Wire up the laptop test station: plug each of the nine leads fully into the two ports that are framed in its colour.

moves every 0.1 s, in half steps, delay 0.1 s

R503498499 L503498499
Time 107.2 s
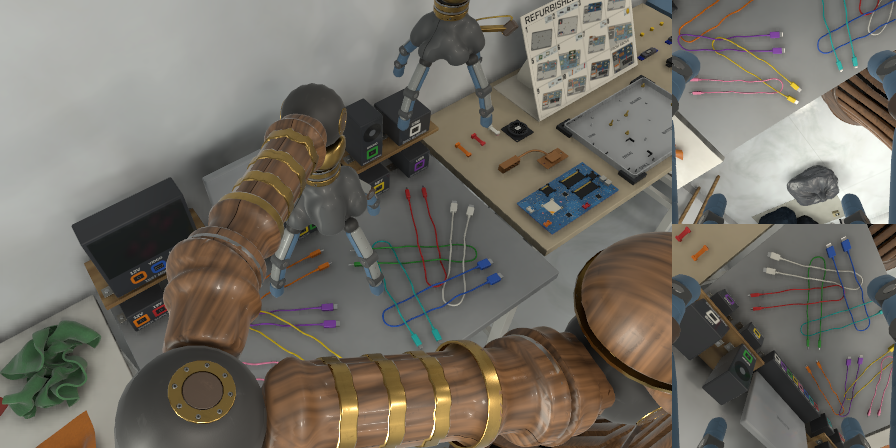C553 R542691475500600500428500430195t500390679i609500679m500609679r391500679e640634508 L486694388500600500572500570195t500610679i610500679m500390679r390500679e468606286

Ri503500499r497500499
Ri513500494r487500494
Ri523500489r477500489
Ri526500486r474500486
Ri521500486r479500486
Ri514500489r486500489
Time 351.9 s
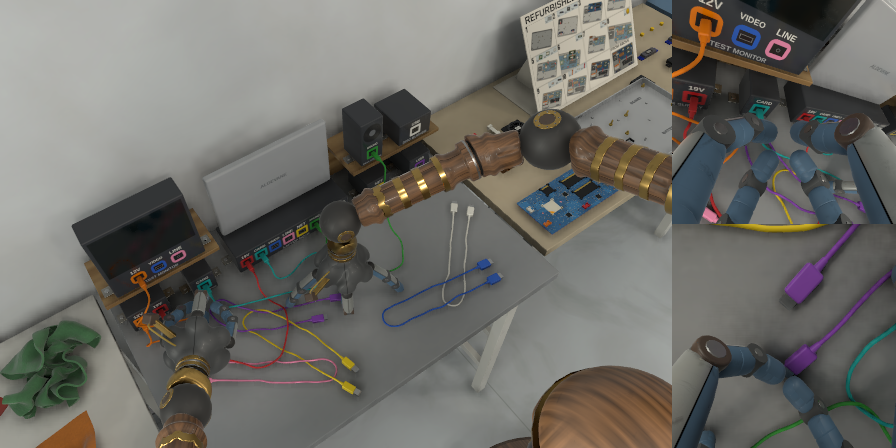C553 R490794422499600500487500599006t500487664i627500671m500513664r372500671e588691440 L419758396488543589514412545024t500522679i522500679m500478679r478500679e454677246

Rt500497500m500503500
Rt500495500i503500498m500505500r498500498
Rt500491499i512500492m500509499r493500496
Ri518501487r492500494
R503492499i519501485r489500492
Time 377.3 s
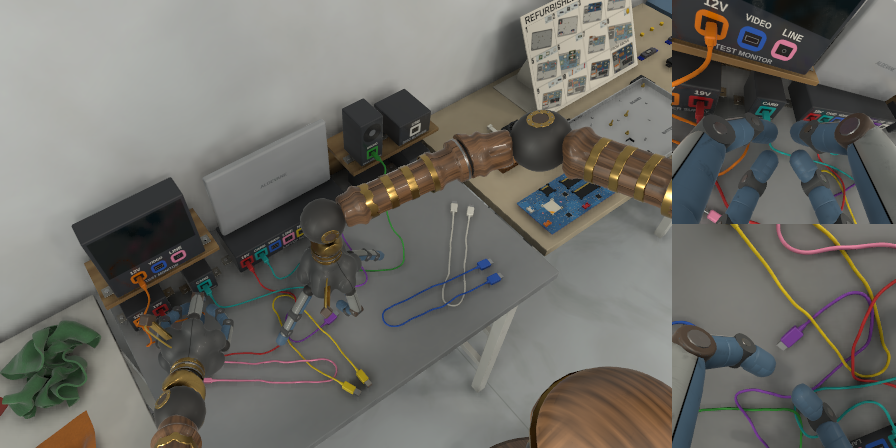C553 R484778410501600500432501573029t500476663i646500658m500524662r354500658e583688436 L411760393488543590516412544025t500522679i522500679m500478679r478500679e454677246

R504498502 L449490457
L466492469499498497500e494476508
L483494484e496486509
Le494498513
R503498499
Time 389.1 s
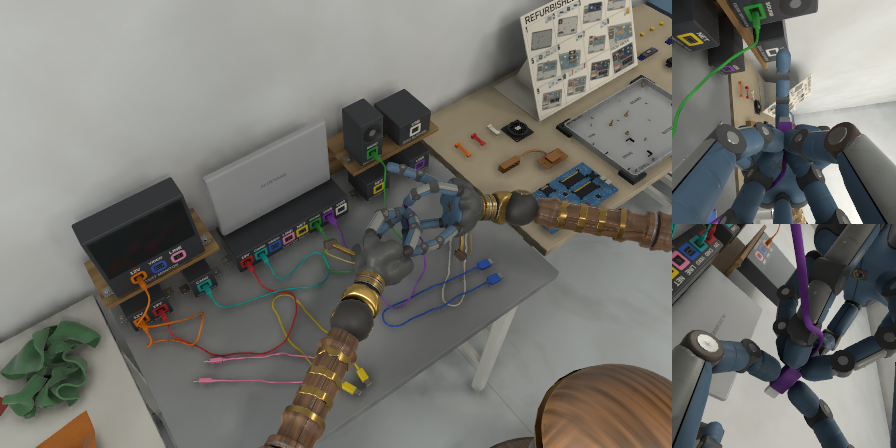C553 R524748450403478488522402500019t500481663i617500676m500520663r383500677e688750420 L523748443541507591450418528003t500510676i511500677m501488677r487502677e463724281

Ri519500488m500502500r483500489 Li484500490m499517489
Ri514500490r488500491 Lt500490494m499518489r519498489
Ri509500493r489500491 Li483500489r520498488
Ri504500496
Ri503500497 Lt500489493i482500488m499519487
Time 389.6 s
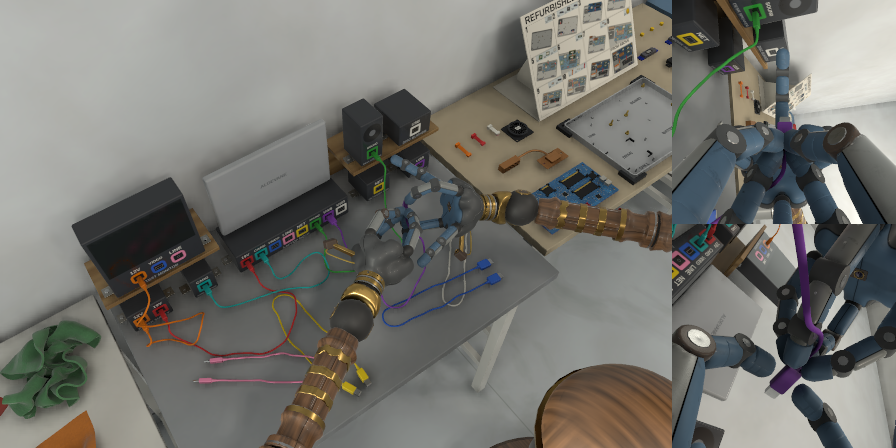C553 R524748450403478488522402500029t500476663i643500660m500524663r359500662e688750420 L523748443541507591451418528003t500510677i511500677m501488677r488502678e463724281

Ri504500496r498500498 Lm499520487r521498487
Ri503500497 Lt500488493i481500488r521498486
Lm499521487r522498486
R503498499 Lt500488492i480500487m499521486
R513502499i503500497 Lt500487492m499522485r523498485
R526504501i503500497 Li479500486m499523485r524498485
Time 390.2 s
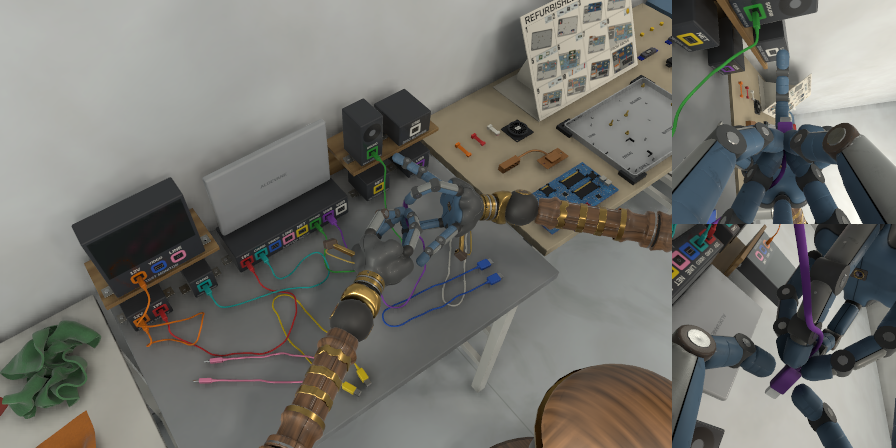C553 R525748450403478488522402500029t500476663i640500663m500524663r354500658e689750419 L523748443541507591450418528002t500510676i510500677m501488677r488502678e463724281

R538500499501498498500i503500497 Lr524498484
R546496496501494498500i503500497 Lt500502502i504500502m499497501r498498501
R554490496501484494500i503500497 Lt500498499i495500497m499506497r507498496
R562486495502472486500t500501500i508500493m500499500 Lt500491495i485500491m499516491r517498490
R562482495506460483500t500502499i508500493m500496498r501500501e529402586 Lt500484490i476500484m499526484r526499483
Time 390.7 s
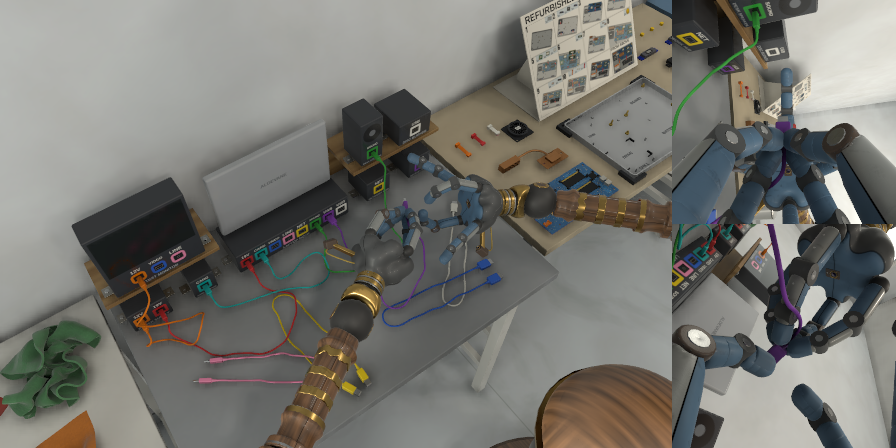C553 R536748449404482480518402501029t500476663i637500665m500524663r354500658e697745422 L523748443541507591451418528005t500511678i512500677m501487678r487501678e462724281

R555480494506454481500t500501500i508500493m500499500r499500500e507396591
R547482497509452480500t500503498i504500497m500494497r502500502e488388595
R543480497513450480500t500499501i504500496m500501501r500499500e469390589 Lm499524484
R541480497515450481500t500500501r500500499e455398581 Lt500503502i503500502m499499501r499498501
R541480497514452482500e446404572 Lt500496498i493500496m499509495r509498495
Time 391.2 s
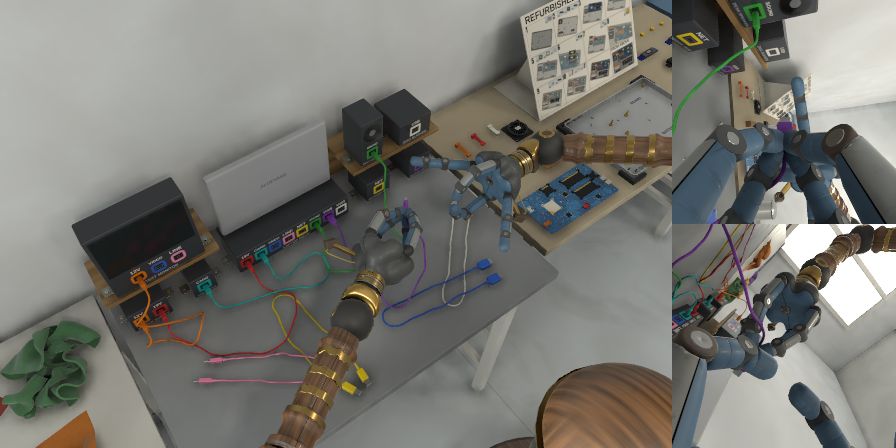C553 R551744447419503441499400496024t500478662i644500659m500521661r357500660e700716445 L523748443541507591451418528002t500510677i510500677m501488678r488502678e463724281

R539480496516452485500r496500496e439410562 Lt500489493i483500489m499519488r519498488
R539478496517450486500e430420554 Lt500485490i478500485m499524484r525498484
R541480497519450487500r495500496 Lt500487492i480500487m499522486r523498486
R541480497521450488500r495500496 Lt500487492i480500487m499523485r523498485
R542480495520450489500 Lt500486491i478500486m499524484r524498484
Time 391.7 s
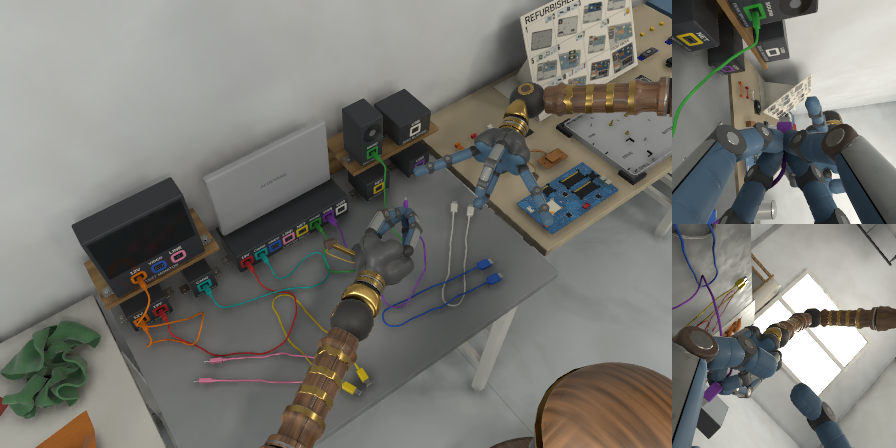C553 R564740446454524414491403478026t500477663i646500658m500523662r356500659e686693460 L523748443541507591451418528002t500509677i510500677m501488678r488502678e463724281

R542478495521450492500r499500499 L503498499
R541480497522450495500 L505502509499496506500i479500486
R541480497522452495500 L507508519496494514500m499523485r523498485
R541480497523452497500 L515514524492490523500t500487492
R541480497524450500500 L524516530491486531500i480501487e548564524
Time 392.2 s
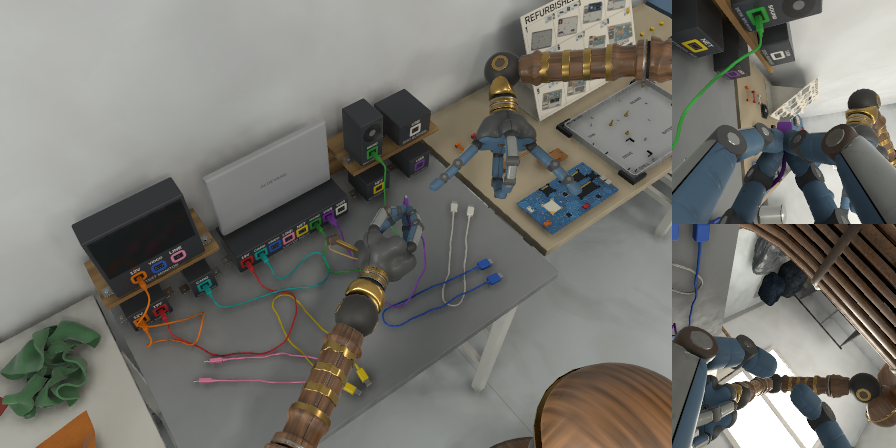C553 R577736446496544410500410456026t500477663i646500657m500523662r355500659e672676466 L524750446537512592456415529002t500509677i510499677m501488678r488502678e464727283

R543480497523450502500 L530518535488484536500m499522486e562578537
R543482497523450504500 L535520540486482540500e566574554
R541482497521452507500e471446502 L535524544487482543500r522498486e568566568
R540482498521452507500e472420498 L538526548487482543500t500488492i481500487e567554581
R542482499520452509500e478412495 L541530549486482542500
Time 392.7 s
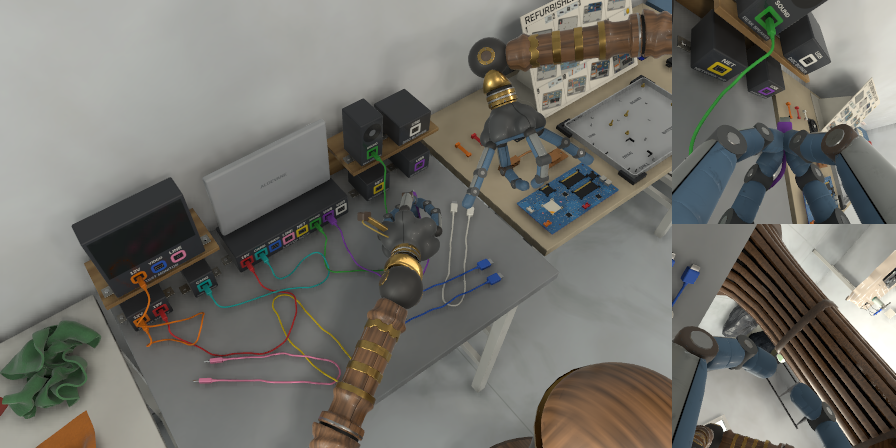C553 R592732447534564431530423444026t500478663i646500657m500523662r355500659e663655467 L532758460513534593487407536002t500509677i510500677m501488678r488502678e483747299

R539482500519452511500e493430492 L541530551488482541500i481500488m499521487
R539484500518454513500 L541530551489482539500m499522486e572532594
R537484501516458514500 L540530549488484536500t500487492i480501487e566520593
R535486500514460513500 L539530546488486536500e552502594
R532486501511462514500 L535528544489486534500
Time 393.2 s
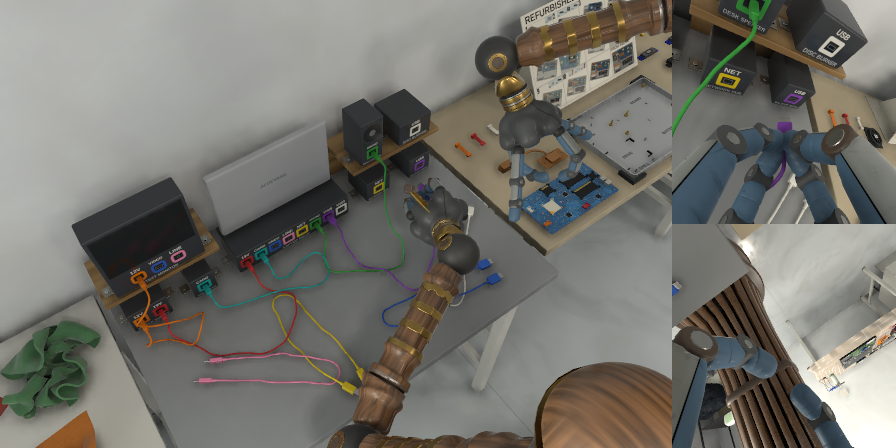C553 R602729449548577458559436451026t500478663i646500657m500523662r355500659e666642465 L541766473488545589511412546002t500509677i510500677m501488678r488502678e496753319

R532488501510460516500 L534528546489486534500e537474602
R532488501510460516500 L533530548491486535500i481500487e534460610
R532488501508460517500 L531530547490486537500t500488492e539448614
R531488503507460519500 L529530548488486536500i481500488m499521487e553450612
R533488504507458519500 L527530552488486536500
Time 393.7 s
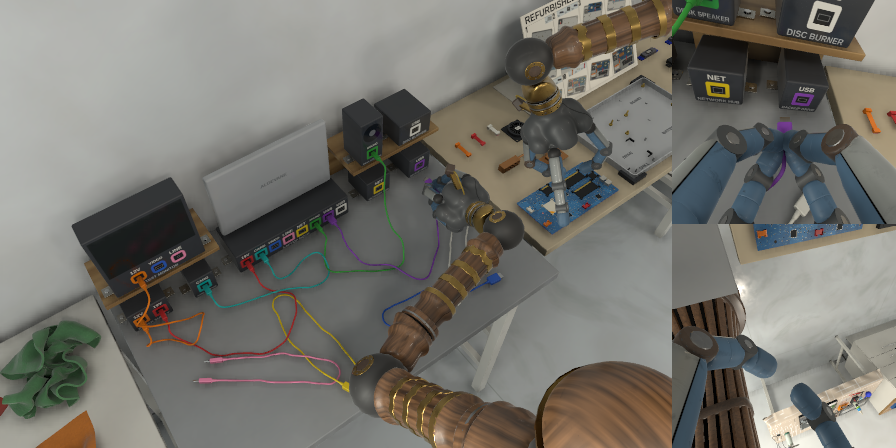C553 R611726451546587484583451474026t500478663i646500657m500523662r355500659e677635462 L548775486461546580533425558002t500509677i510499677m501488678r488502678e506745347

R533488504504456520500 L524532555489488530500i481501487m499522486
R532488506501456522500 L518534557491492525500t500487492
R533490508499454522500 L508530550496496514500
R532490508499454522500 L497524536
R530490507496454523500 L490512522500500500500
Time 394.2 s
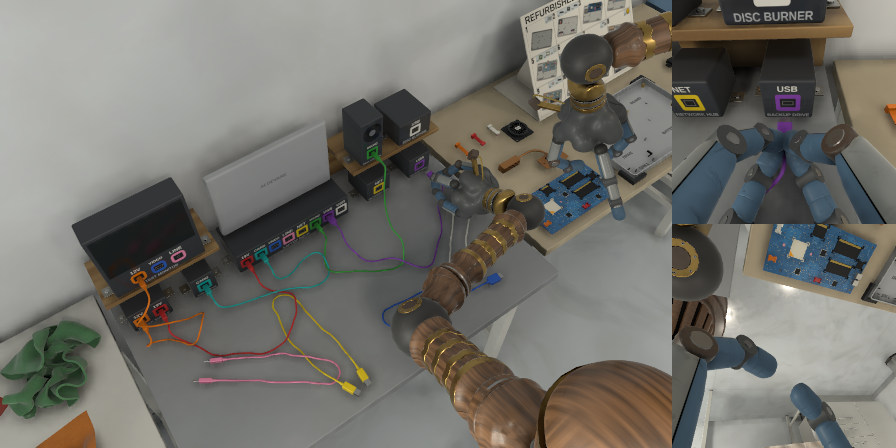C553 R620724455529596503595470513026t500478663i646500657m500523662r355500659e698632455 L552785501445541573542439567002t500509677i510500677m501488678r488502678e525735369

R529490509495454522500 L490502513
R529492513493454521500 L495498506
R531492514491454520500
R530494516490458517500 L498500499
R529494518489464515500 Li481500488
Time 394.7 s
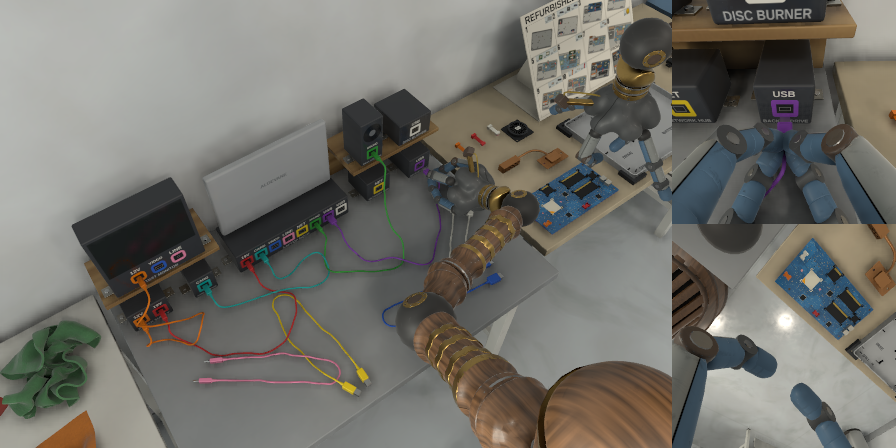C553 R628722459505600504581493558026t500478663i646500657m500523662r355500659e727642441 L551786504445541573542439567002t500509677i510500677m501488678r488502678e527734371

R527494519493474510500 Lt500488493
R524494520496486505500
R515496511497494501500 Lm499521487
Li482500488m499520487r521498487
R499498497 Lt500503502i504501502m499498501r499498501
